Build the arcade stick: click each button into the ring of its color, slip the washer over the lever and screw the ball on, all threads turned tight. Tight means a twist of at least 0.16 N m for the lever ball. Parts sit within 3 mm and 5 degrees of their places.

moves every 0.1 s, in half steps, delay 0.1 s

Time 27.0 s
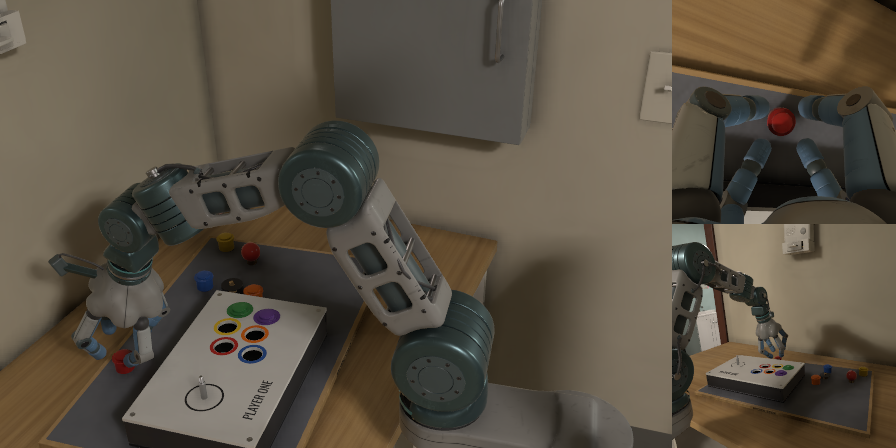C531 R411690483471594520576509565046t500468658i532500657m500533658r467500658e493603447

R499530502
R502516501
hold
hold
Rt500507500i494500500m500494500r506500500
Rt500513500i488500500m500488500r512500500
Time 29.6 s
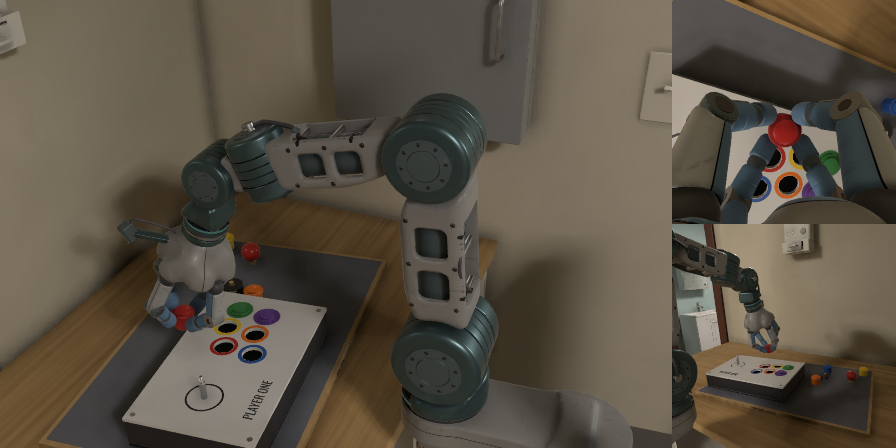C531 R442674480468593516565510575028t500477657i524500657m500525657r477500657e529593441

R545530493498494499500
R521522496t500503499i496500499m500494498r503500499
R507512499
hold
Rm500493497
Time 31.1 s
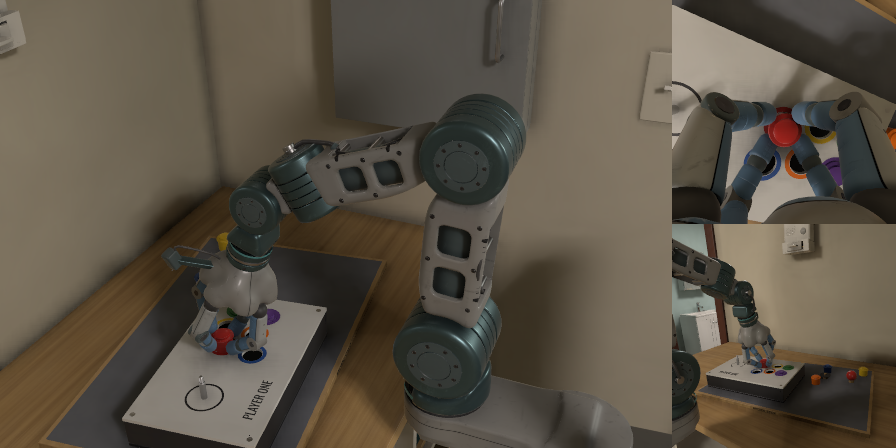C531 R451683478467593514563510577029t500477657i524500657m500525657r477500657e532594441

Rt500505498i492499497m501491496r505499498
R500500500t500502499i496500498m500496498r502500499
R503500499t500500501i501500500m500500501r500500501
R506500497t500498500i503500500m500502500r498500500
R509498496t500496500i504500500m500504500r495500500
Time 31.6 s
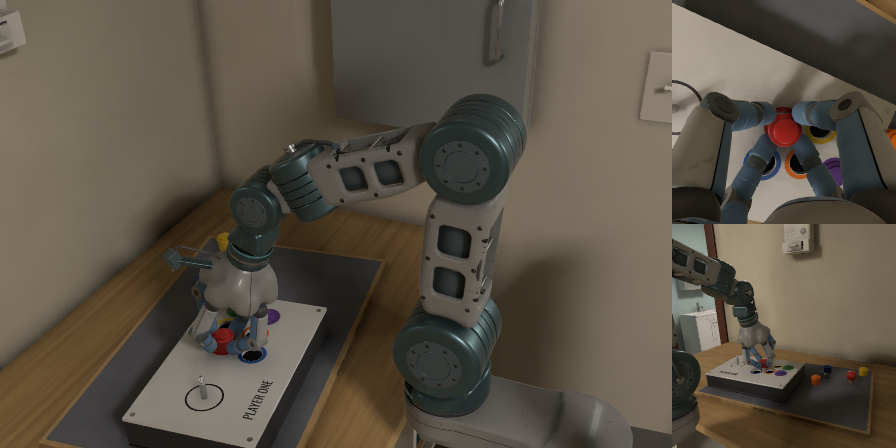C531 R451683478467593514562510578031t500476658i526500657m500526658r477500657e533594440

R506494497t500491499i508500500m500508499r490500500
R503490499t500492500i507500500m500507500r491500501
R498486503t500511500i489500500m500489500r509500501
R493486508t500511501i489500501m500489501r510500501
R491490509t500512500i488500500m500488500r511500500
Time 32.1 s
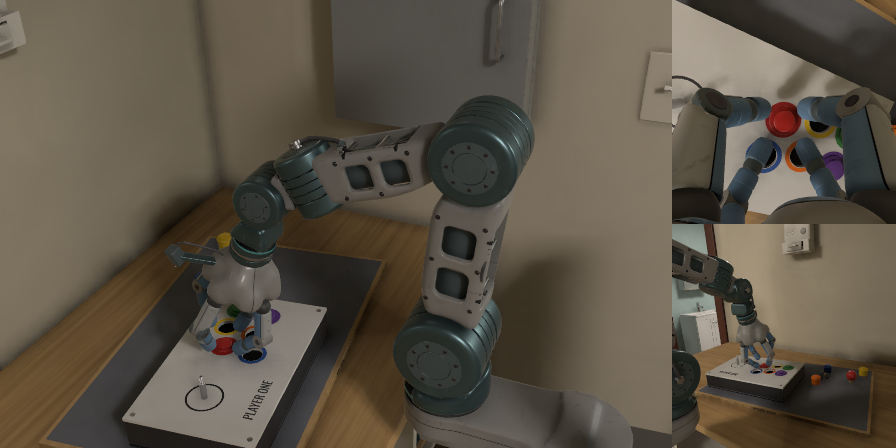C531 R451680478467593514562510578027t500478658i524500658m500524658r476500658e534594440

R490498506t500506500i489500500m500488500r512500500
R491504504t500506500i494500500m500494500r505500500
R495508502t500505500i494500500m500494500r505500500
R500514500t500503499i496500498m500496498r504500498
R500520500t500508496i488500494m500487494r513500494
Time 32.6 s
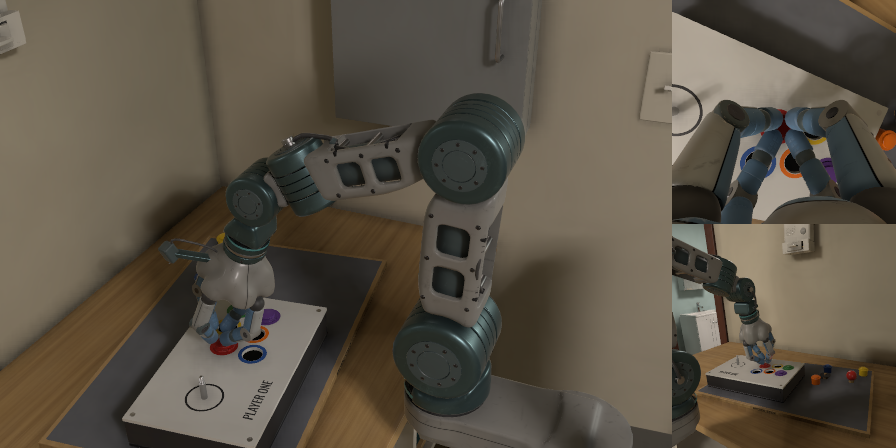C531 R450682479467593514562510578009t500486658i514500658m500514658r487500657e532594441

R500524500t500503499i496500498m500496498r502500499
R500528500t500506497i491500496m500491496r506500497
R498530499t500501500i498500500m500498500r499500501
Ri498500499m500498500
Rm500499500
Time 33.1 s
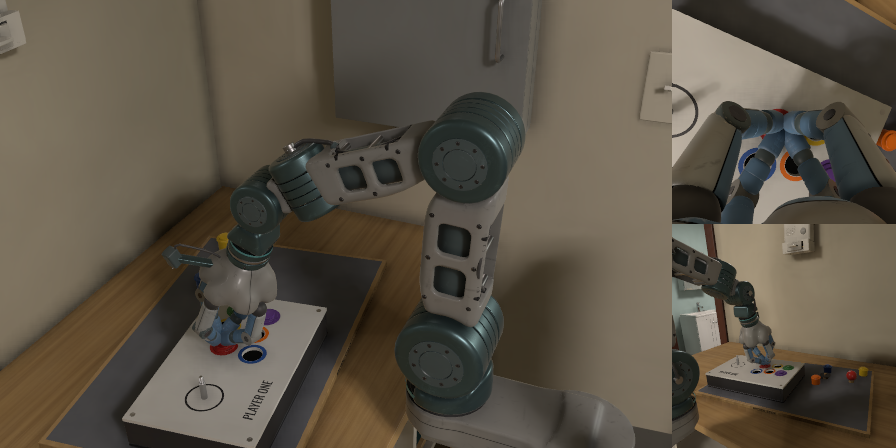C531 R450683479466593515562510578004t500487657i512500657m500511655r491500654e531593441

Rr498500501
R497528498m500500501
R497524498m500500501r497500501
R497502498t500496500i503500500m500506502r492500503
R496476503t500487501i513500501m500516503r482500504
R494452527500506500500t500484500i520500501m500522502r477500503
R494438556500514500500t500484501i518500501
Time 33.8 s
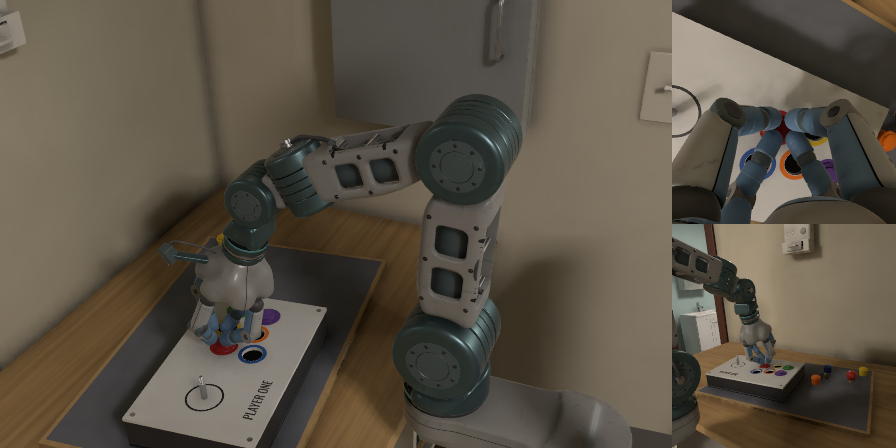C531 R449678481468593515563509577026t500477657i521500657m500523657r477500657e532594441

R492456585500518500500t500490500
R487476601500520500500t500495500
R488490608500522500500
R487496610502522501500
R485504609501522503500
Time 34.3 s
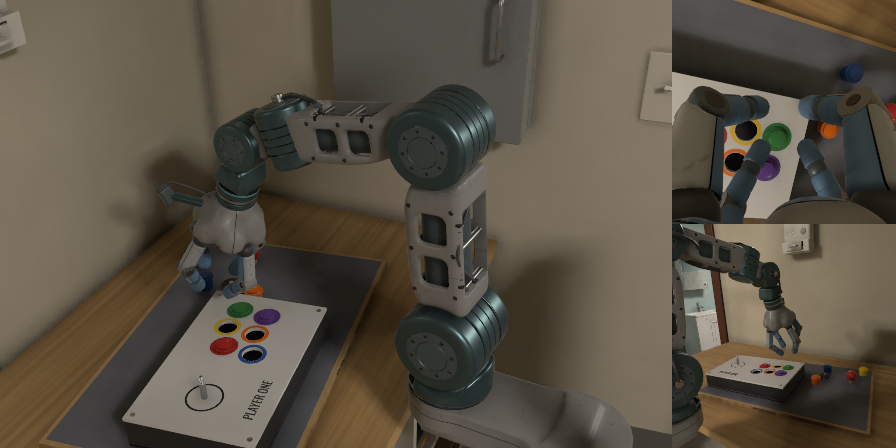C531 R447671506472594520576509564047t500467657i532500658m500533657r467500657e522594452

R487508610501522503500m500499500r501500500
R487512610502522501500
R485514609502522501500
R486516607502522501500
R486520607503522502500
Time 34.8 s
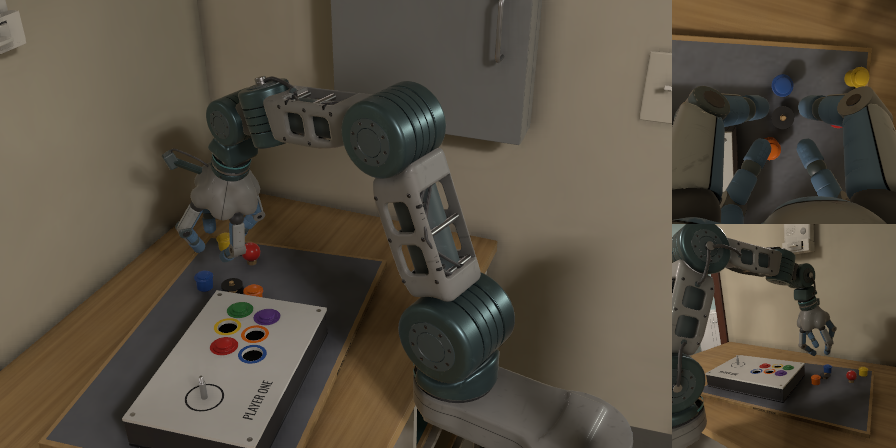C531 R443675535476594525587510548046t500467657i533500658m500533657r467500657e510600470

R487524605503522502500
R485528604502522501500
R487532598502522501500
R488538587502522501500
R490538563503518502500
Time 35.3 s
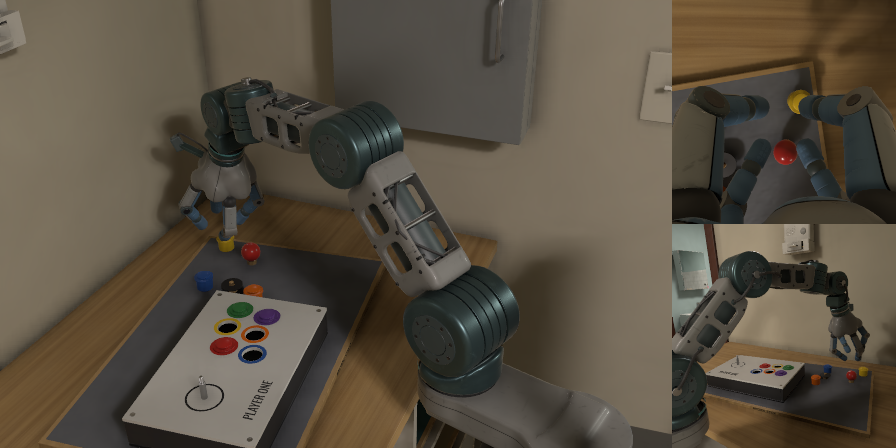C531 R440682562482594530595509529046t500467657i533500658m500532657r467500657e500616488

R492534539504514500500
R493520517503508499500
R495508504502504501500
hold
R501498498
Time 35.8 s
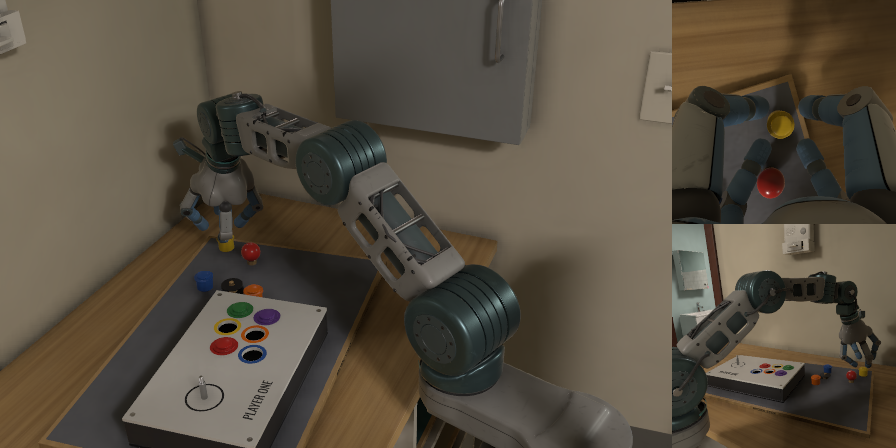C531 R440687567484593533597509522046t500467657i533500658m500532657r467500657e497621491

hold
R501510498
R504530500
R504540500
R503536499
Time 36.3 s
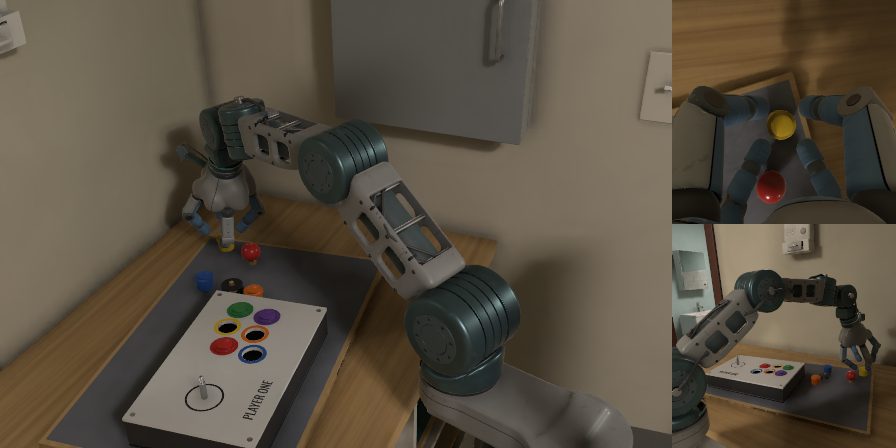C531 R440691567483593533597510522046t500467657i533500658m500532657r467500657e497621491

R501522498
R500510500
hold
R502500501
Rt500511500i488500500m500489500r511500500
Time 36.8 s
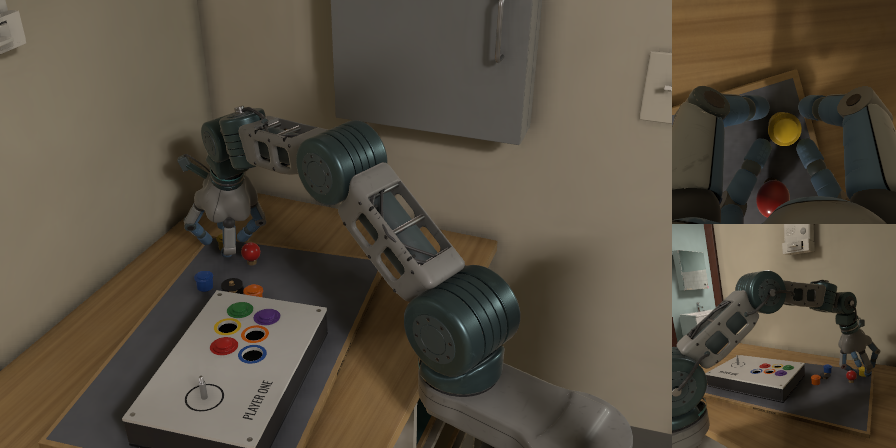C531 R440695567483593533597510522046t500467657i533500658m500532657r467500657e497621491

Rt500512500
Rt500511500i488500500m500489500r511500500
Rt500502499i496500498m500497499r503500499
Rt500504497i494500496m500492496r505500497
R500500500498500499500t500505496i493500495m500491495r507500496
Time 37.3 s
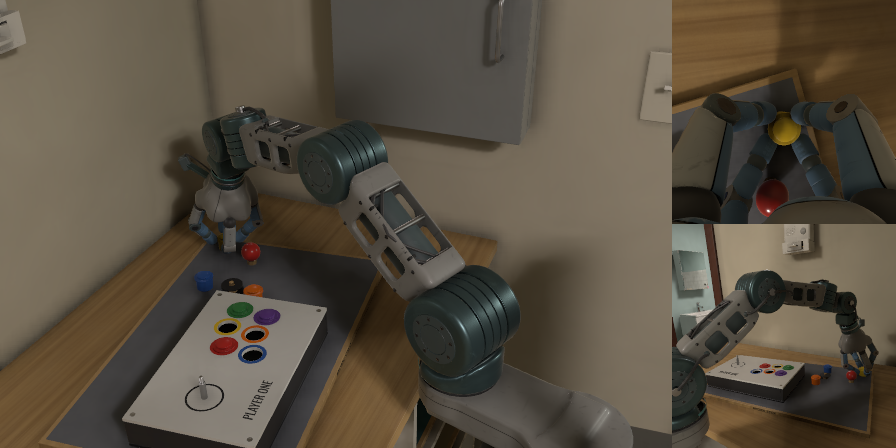C531 R440695567483593533597510522030t500476657i523500657m500525658r476500657e497621491

hold
Rt500504498r506500497
Ri495500498
hold
hold
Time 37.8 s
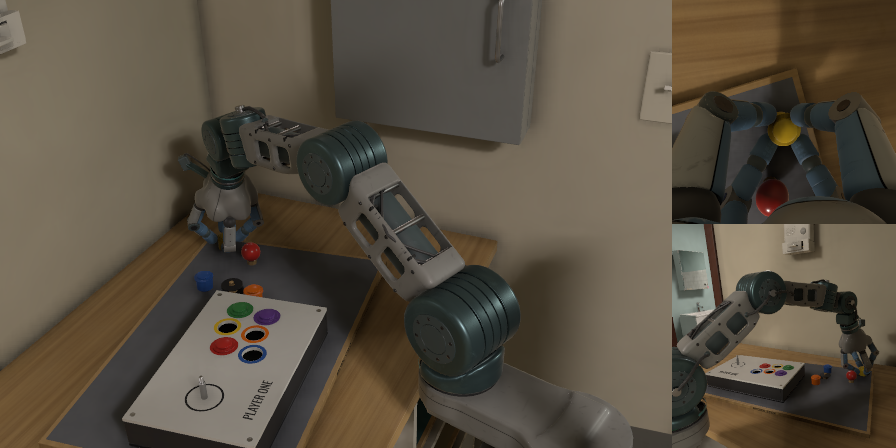C531 R440695567484593532597509522029t500477656i522500656m500524657r477500656e497622492

hold
R501480489500496500500
R504458472500490500500
R508442440502486501500
R512444413500484500500
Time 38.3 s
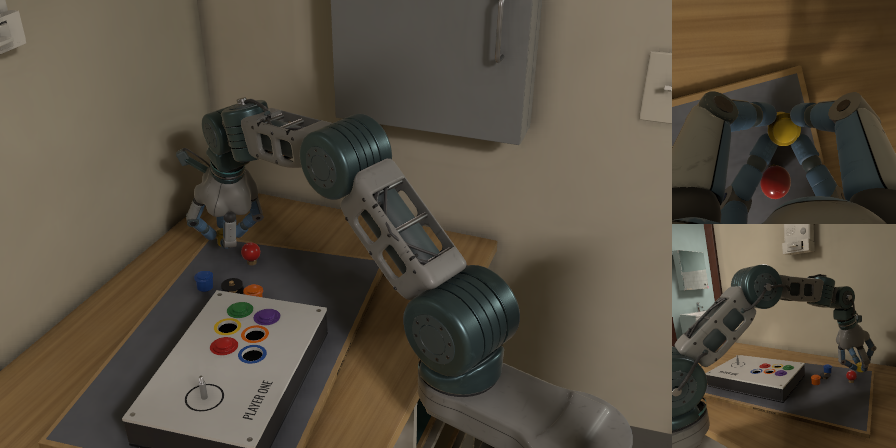C531 R441688561481593532596510528029t500477656i522500656m500524657r477500656e500615486

R515454396501482498500
R516466390499482497500
R515474387498482499500
R516478385498484499500e547456428
R519482384499484497500
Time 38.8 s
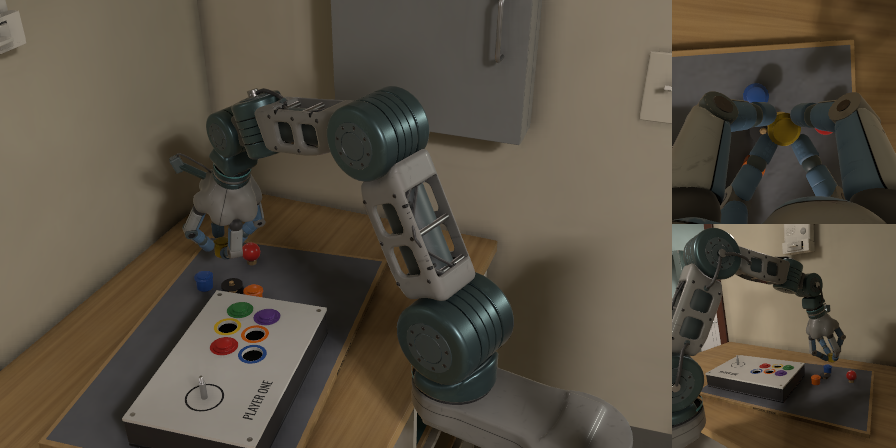C531 R444680535477593530591509541029t500477656i522500656m500524657r477500656e508601470

R518486386499484497500
R515490382498482499500
R514494384498482499500
R516498390499482497500
R514504398499484497500
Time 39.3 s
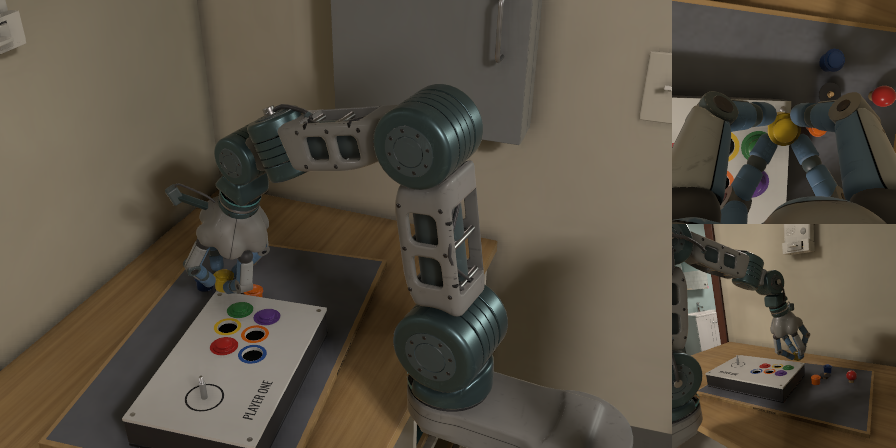C531 R449677502473593526582508556029t500477656i522500656m500524657r477500656e523594447

R511512419498486499500
R508516445498488499500
R503514474
R500508491
hold
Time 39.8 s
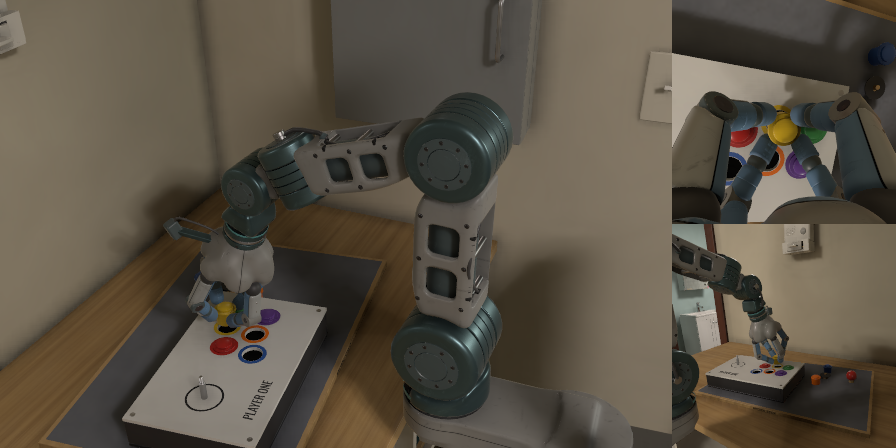C531 R451680489471593523577508563029t500477656i522500656m500524657r477500656e528593441

hold
R500500500500498500500i496500499m500491496r505500498
hold
R500500500500500500500
R499502502
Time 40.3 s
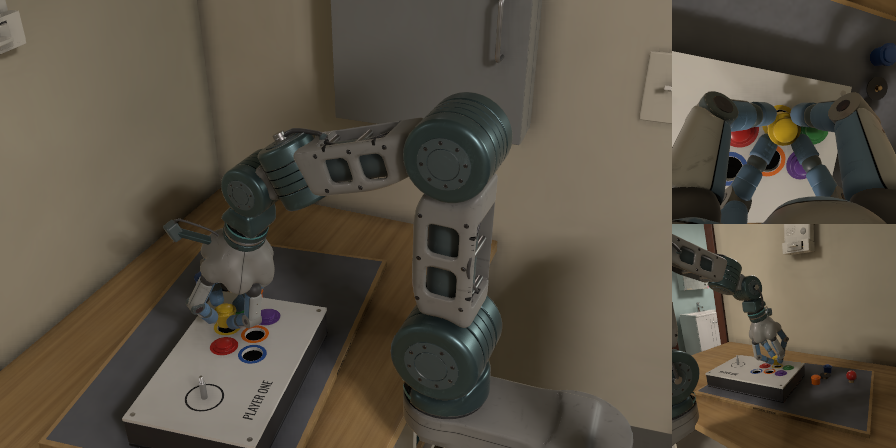C531 R451680489471593523577508563029t500477656i522500657m500524657r477500656e528593442

R499506502
R499512502
R500518500
R500514500
R500506500
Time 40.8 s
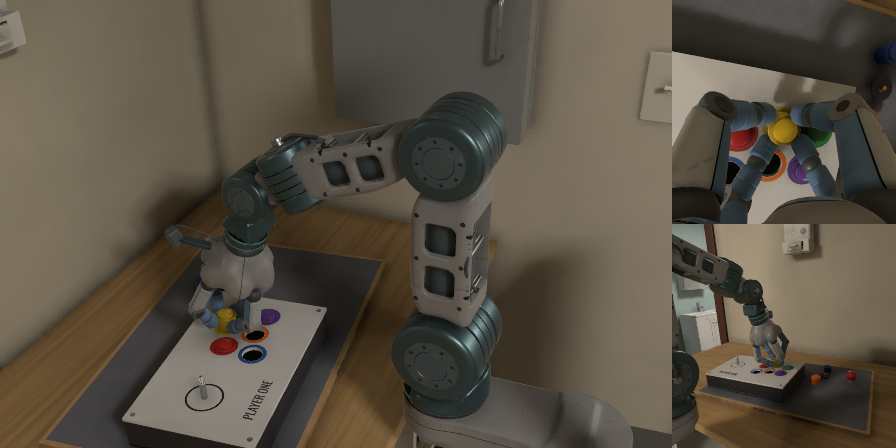C531 R451683490472593523577508563029t500477656i522500657m500524657r477500656e527593442

hold
hold
R503500499t500502499i498500499m500495498r502500499
R505500496t500499500i500500499m500499500r500500501
R507498495t500498500i502500500m500502500r498500500
R506496497t500496500i504500500m500504500r496500500
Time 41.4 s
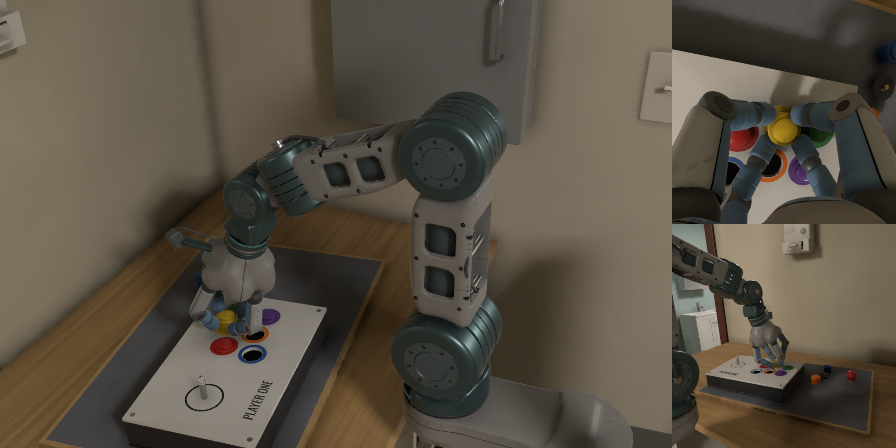C531 R451683489471593523577508563030t500475657i523500657m500525657r477500656e528593442

R504492497t500493500i509500500m500507500r492500500
R500488500t500504501i502500501m500495501r504500501
R495486504t500510501i502500501m500489501r509500501
R493488508t500510501i501500501r510500501
R491496509t500512500i502500500m500488499r511500500
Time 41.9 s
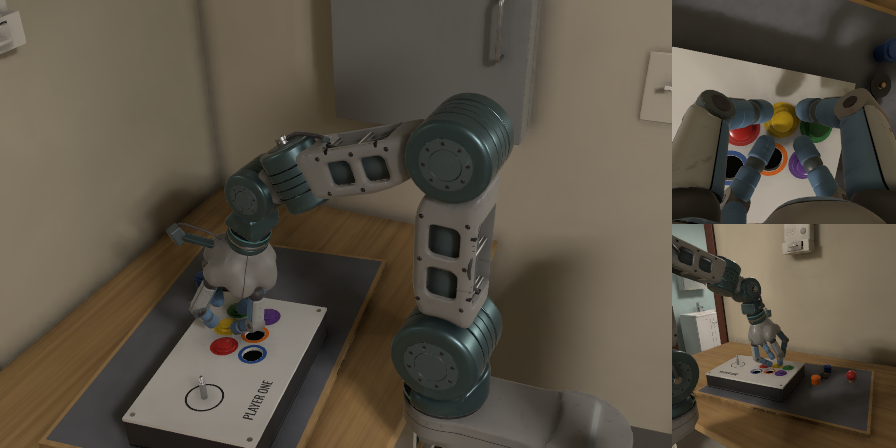C531 R451680489471593523577508563025t500478658i528500657m500522658r478500657e528593442

R489500508t500509495i482500493m500485492r514500493
R493506505t500505500i495500500m500495500r504500500
R499510502t500502501i489500501m500499501r502500501
R502518501i494500503
R500522500t500502499i495500500m500497499r503500499
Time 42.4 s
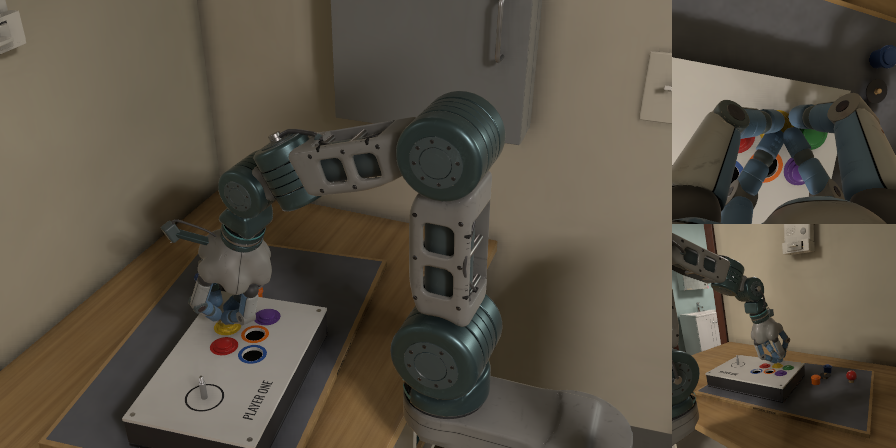C531 R450681491471593523577508563006t500487657i521500656m500512657r487500657e526593443

R500528500t500513492i484500490m500481489r517500490
R499532502t500500499i497500500m500499500r497500503
R497528501t500499501r494500505
Ri501500503r493500505
Rr491500506
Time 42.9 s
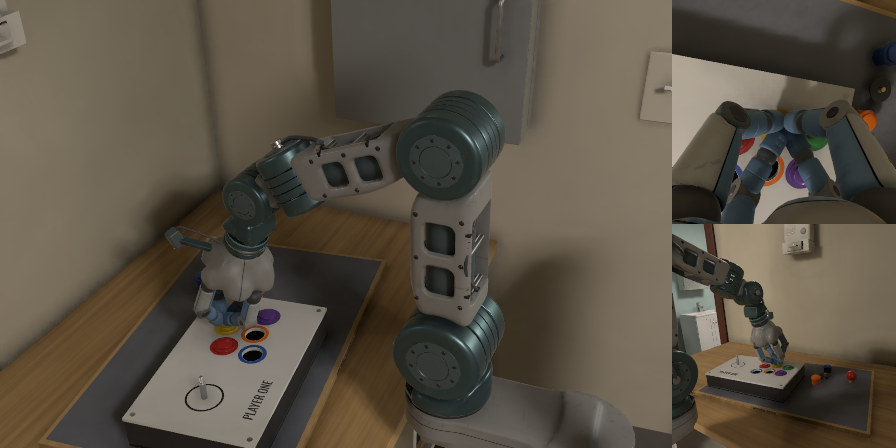C531 R450683491471593524577508563006t500486658i513500657m500512657r493500654e526593443

Rr490500506
R496526500r489500507
R496512500t500489499i512500500m500515501r473500507
R496486500t500482500i519500500m500526501r461500506
R496468503500494500500t500484499m500521500r456500505
R503464504503484499500t500490500m500511499r460500503
R504470514505474498500t500496500m500501499r485500500
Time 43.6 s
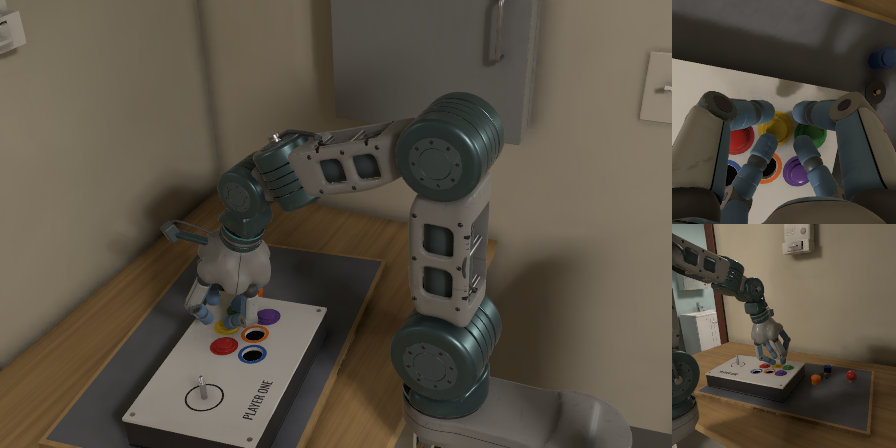C531 R450679491471593523575507565044t500470657i529500658m500533658r461500659e528594442

R506478526508468498500r508500499
R509484533509464496500m500499500r516500499
R508490534509464496500r515500499
R508496534508464498500
R508500534508464498500
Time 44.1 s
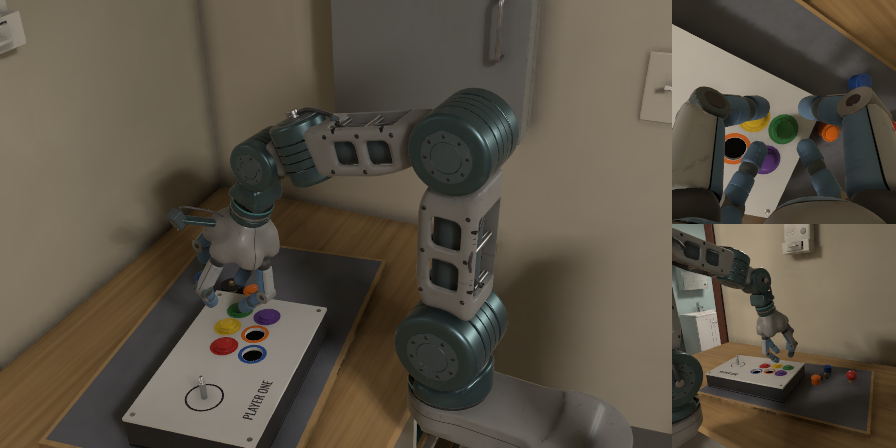C531 R451674498467592521552499585046t500468658i532500658m500533657r465500658e531593447

R508502534508464498500
R507504536509464496500
R507504536509464496500
R508508534508464498500
R508508534508464498500
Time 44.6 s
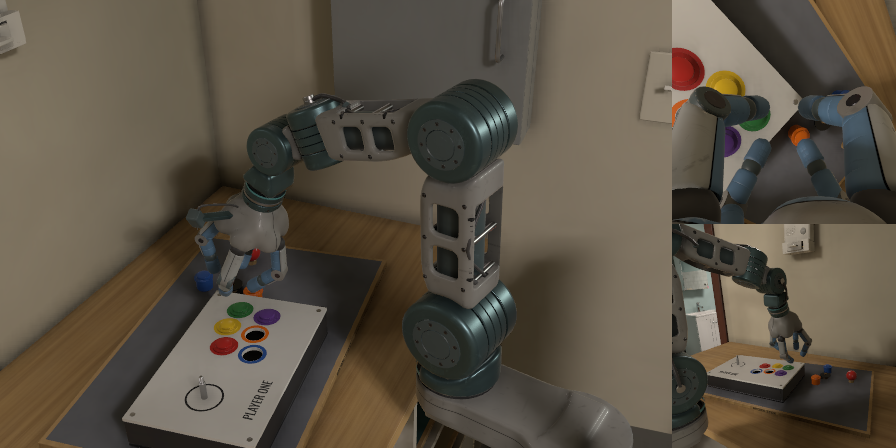C531 R454675507464592517522491597046t500468658i532500658m500533657r467500658e531593454

R508510534508464498500
R508512534508464498500
R508514534508464498500
R508516532508464498500
R506518531511464497500
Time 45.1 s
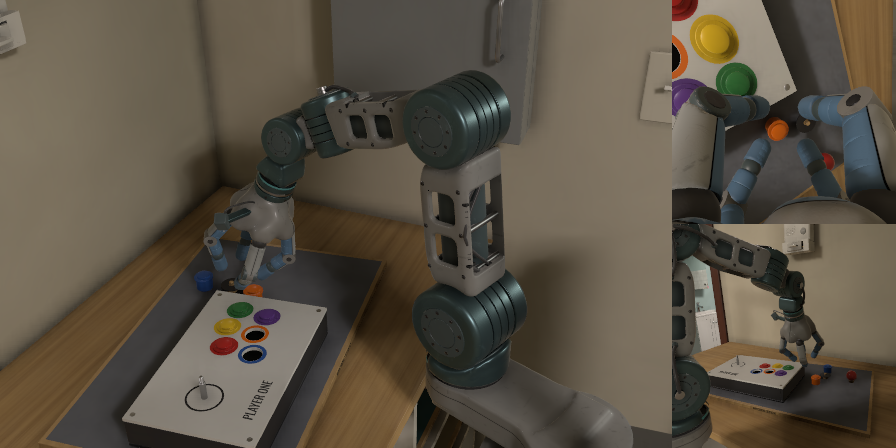C531 R456678516462592511488483598046t500468658i532500658m500533657r467500658e530594464

R507520529511464497500
R506522526508464498500
R504524525508464498500
R504526521508464498500
R504524514508468498500
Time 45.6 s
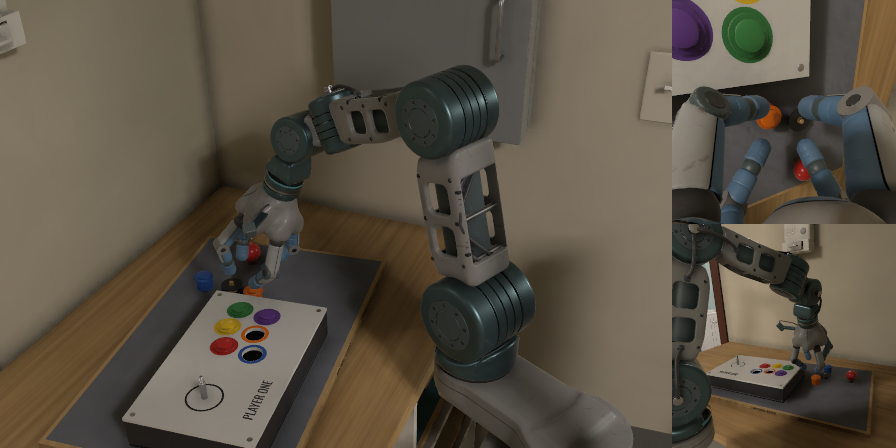C531 R457684523461592506456476587046t500468658i532500658m500533657r467500658e528596473

R502520508508472498500
R501512503505478498500
hold
R500502500
hold
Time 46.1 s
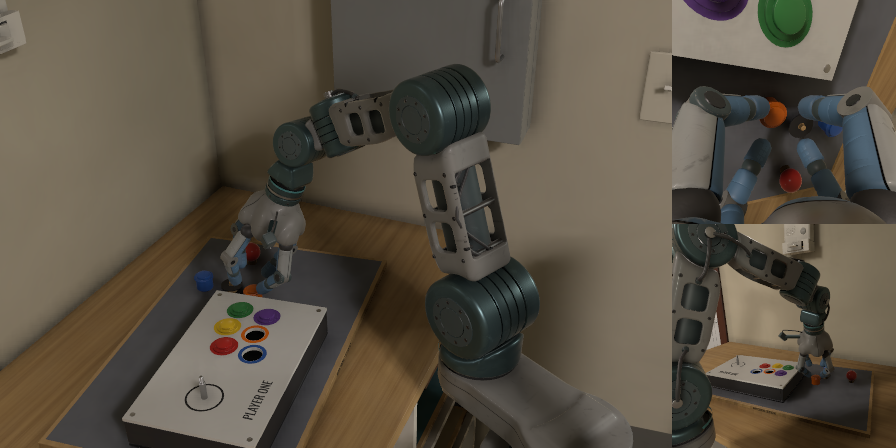C531 R457688524462592503440473576046t500468658i532500658m500533657r467500658e527597476

R500500500
R500502500
R500520500501500498500
R500540500
R500540500
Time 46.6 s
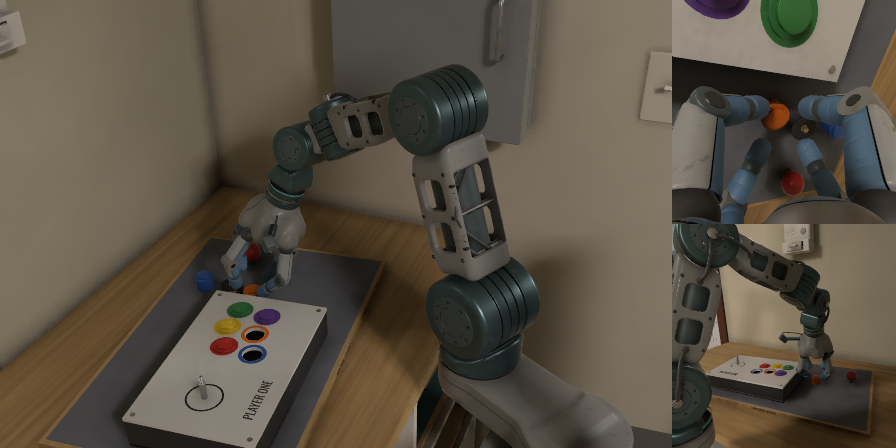C531 R457692524462593503440473576046t500468658i532500658m500533657r467500658e526598477

R501530498
R500514500
R500506500
hold
Rt500506500i494500500m500494500r507500500
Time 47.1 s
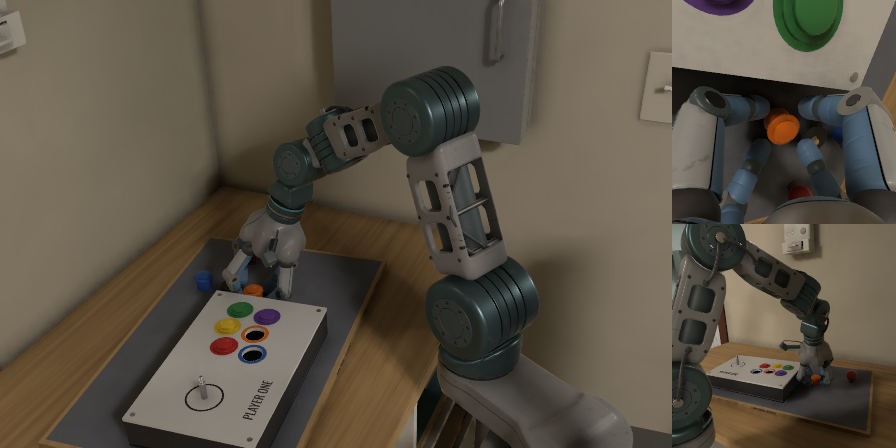C531 R457696524462593503440473576046t500468658i532500658m500533657r467500658e525599479

Rt500512500i488500500m500488500r513500500
Rt500512500i488500500m500488500
Rt500502499i496500499m500497499r504500499
Rt500504497i493500496m500494496r507500496
Rt500505496i491500495m500491495r509500495
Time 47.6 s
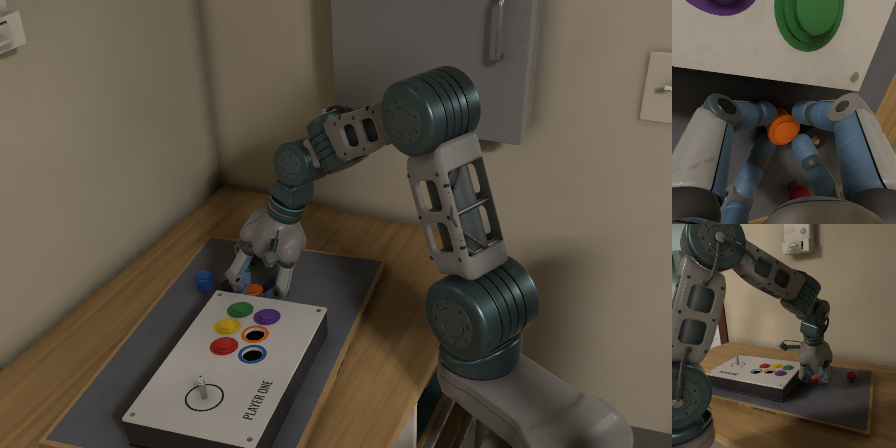C531 R457696524462593503440473576030t500476657i524500658m500525657r476500658e525599479

Rt500506498
Ri492500497m500493498
hold
Rm500493497
Rt500504498m500492497
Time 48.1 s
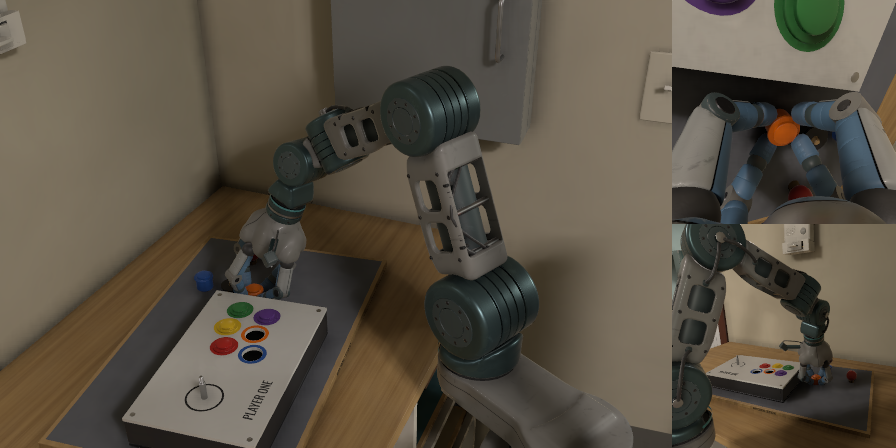C531 R457696524462593503440473576028t500477657i523500657m500524657r476500657e525599479

hold
R501488498500504500500
R501466494500510500500
R502442480500516500500
R502424460498520499500
R505424438498522499500e540480428
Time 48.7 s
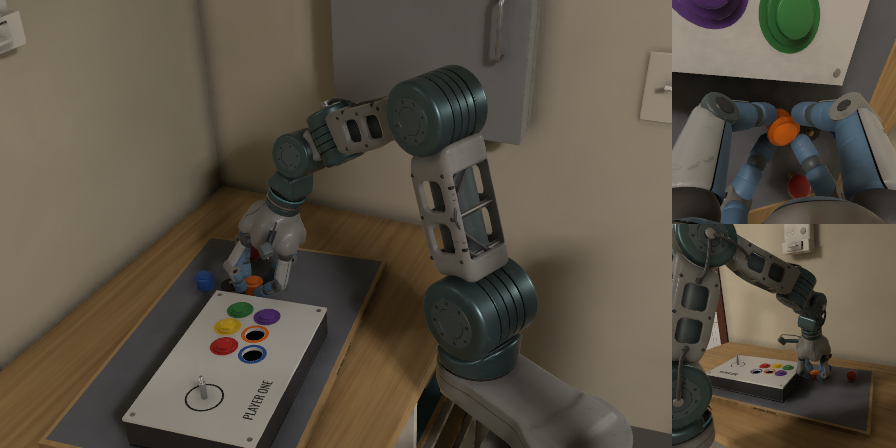C531 R458687522463593506447473581028t500477657i523500657m500524657r476500657e529595470

R508434420499522497500
R510452407499522497500
R510468400498522499500
R510488400497522498500
R511506403497522496500
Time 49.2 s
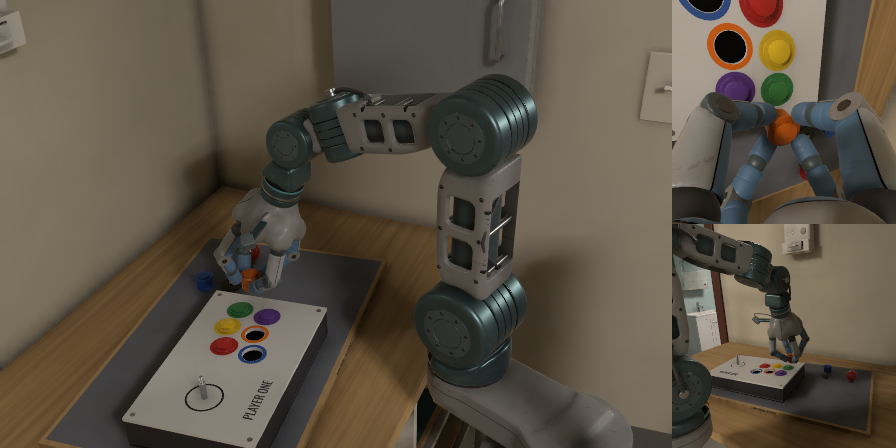C531 R460674499465593513465474590028t500477657i523500657m500524657r476500657e540594449

R507522422499520497500
R505532450498518499500
R502528476498512499500
R499518493
hold
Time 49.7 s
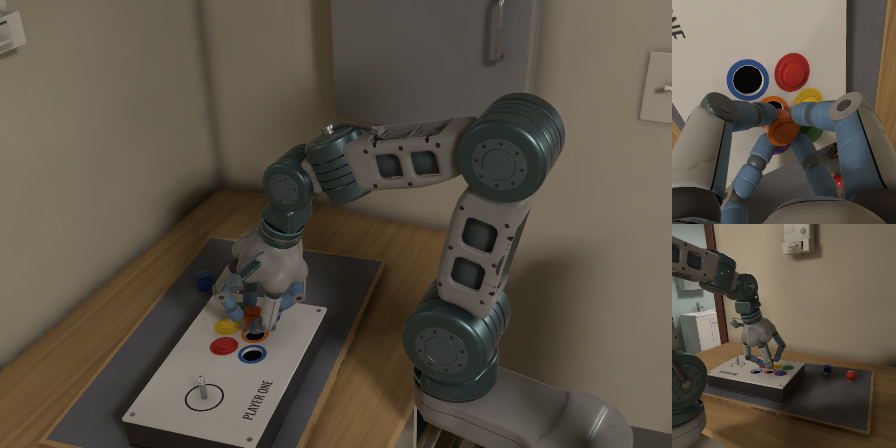C531 R461680485468593517478476595028t500477657i523500657m500524657r476500657e542595443

hold
hold
R500500500
hold
hold
R500506500
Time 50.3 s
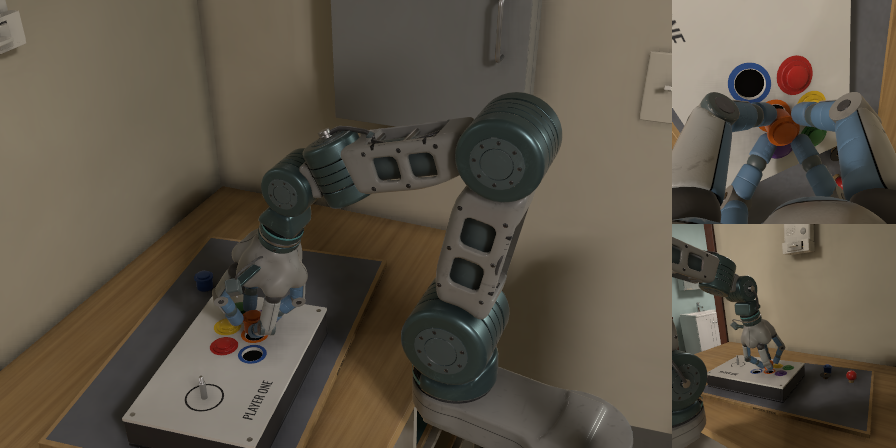C531 R462680485469594516478476595028t500477657i523500657m500524657r476500657e542594443

R500512500
R500516500
R501514498
R501510498
hold
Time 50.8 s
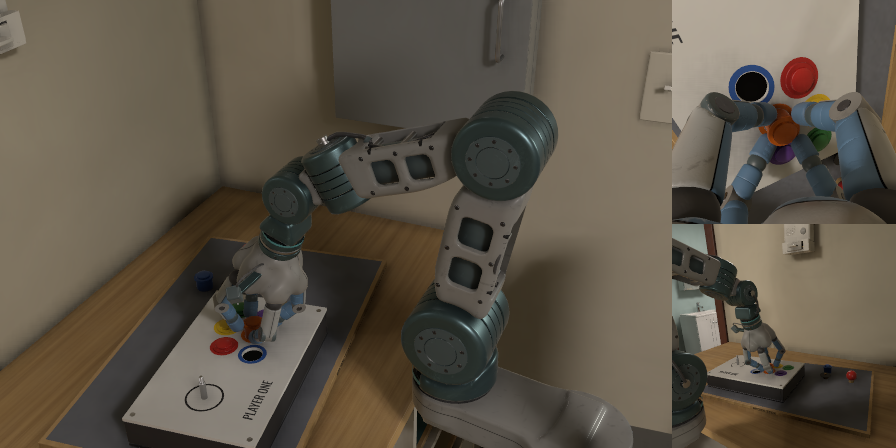C531 R462683485469593517478476595028t500477657i524500657m500524657r477500657e541594443

hold
R500502500
R497502501
R498502499
R501502498
R504502497
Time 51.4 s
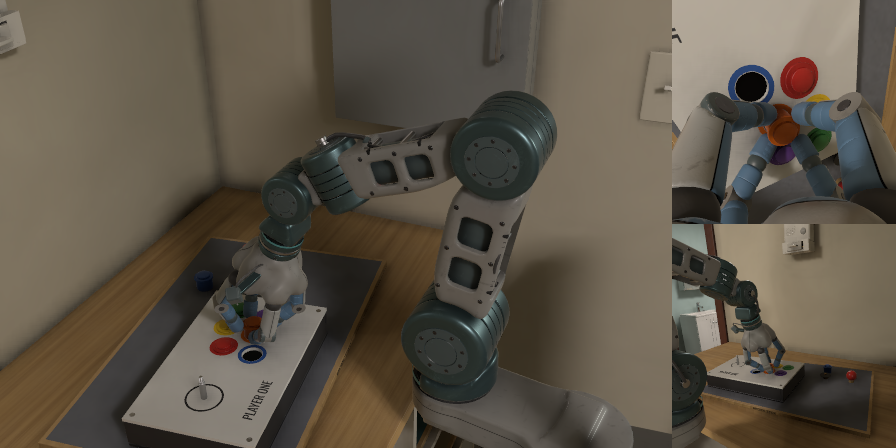C531 R461683485469593517478476595028t500477657i524500657m500524657r477500657e541594443

R504502500
R503502504
R500502504
R499502502
R498502499
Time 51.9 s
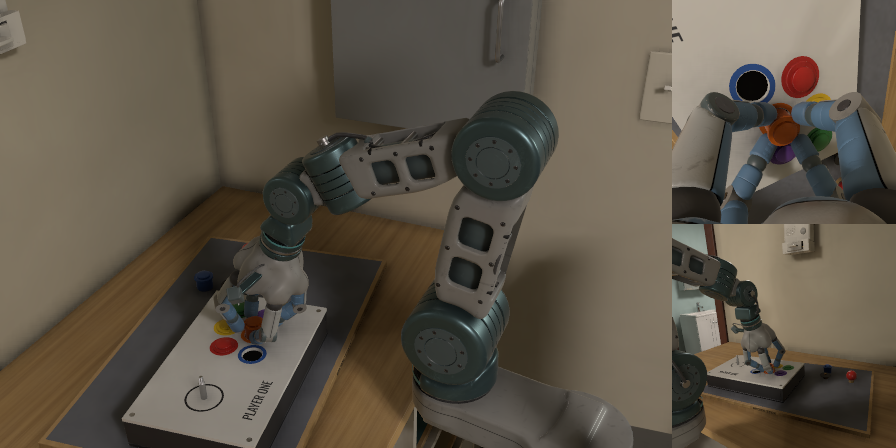C531 R462683485469594516478476595028t500477657i524500657m500524657r477500657e541594443

hold
hold
hold
R500490500
R500478500i491499496r507499497
R502480501
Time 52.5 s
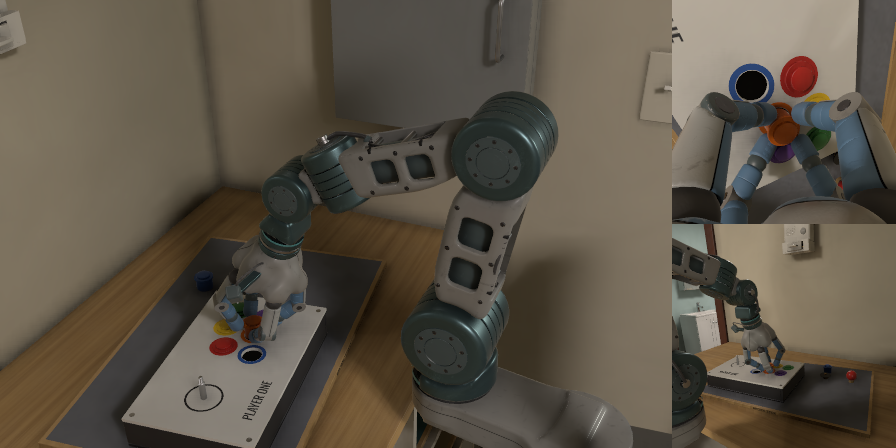C531 R461682485469594516478476595028t500477657i524500657m500524657r477500657e541594443

hold
hold
hold
R498506499
R496512500
R496516500
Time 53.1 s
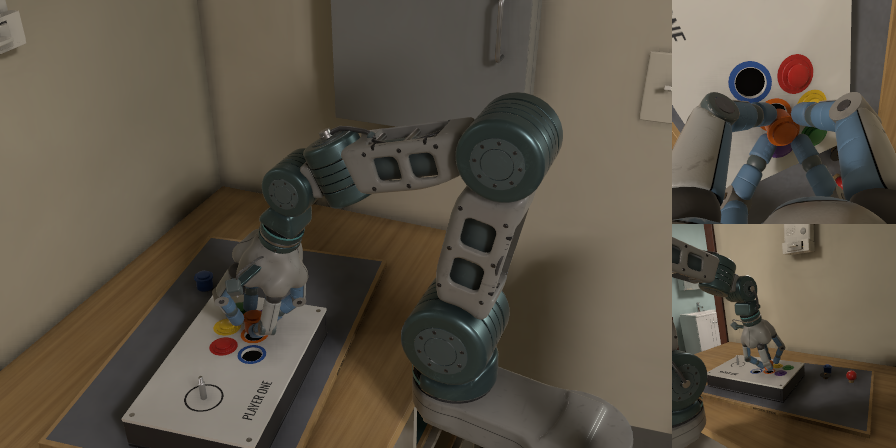C531 R462681485469594516478476595028t500477657i523500657m500524657r476500657e541594443

R500516500
hold
R500506500
R500504500
hold
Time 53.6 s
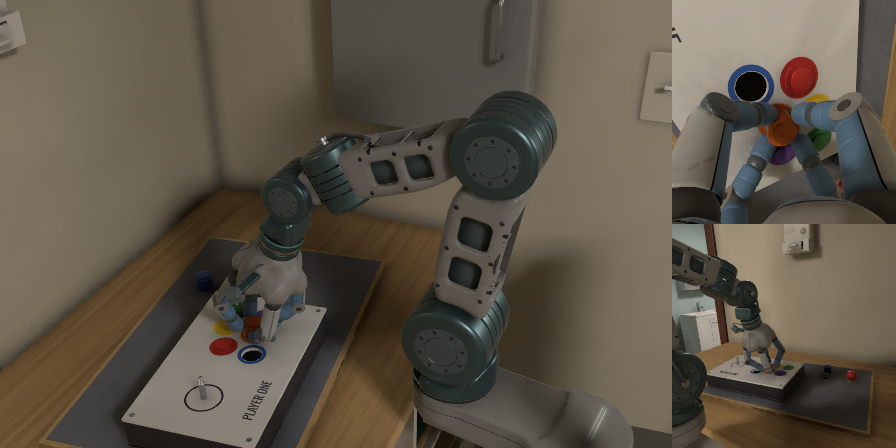C531 R461683485469593517478476595028t500477657i523500657m500524657r477500657e541594443

hold
R498502499
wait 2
R501504498
hold
R503502499
R502502501i492499497r507499498
R501502503i492499497r507499498
R499502502i491499497r507499498
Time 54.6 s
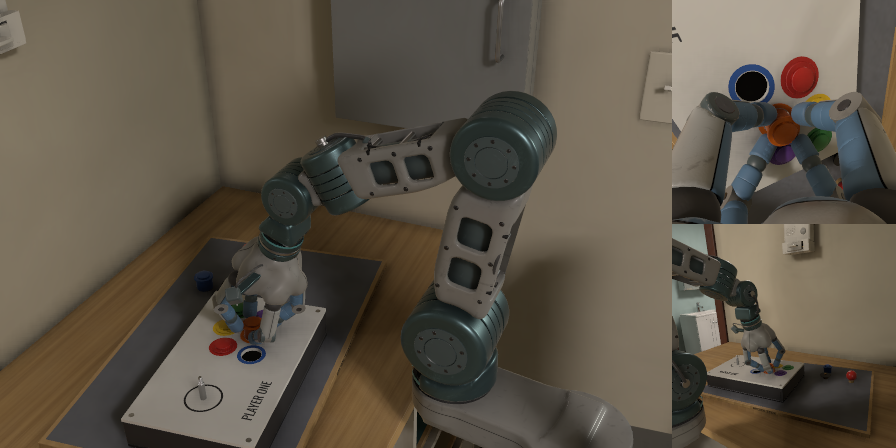C531 R461683485469593517478476595028t500477657i524500657m500524657r477500657e541594443

R497504501i491499497r507499498
R498504499t500504499i491499496r507499497
R500504500i491499496r507499498
Ri491499496r507499498
Ri491499496r507499498
